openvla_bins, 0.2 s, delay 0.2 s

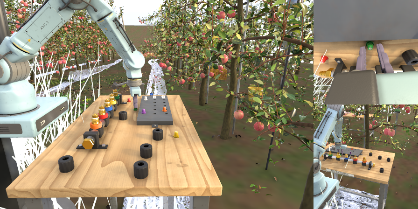R -102 -4 934, 0 95 30, 19 29 -94, 24. Camera 1155, 0 -95 -30

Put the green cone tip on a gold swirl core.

128 129 128 128 128 128 85
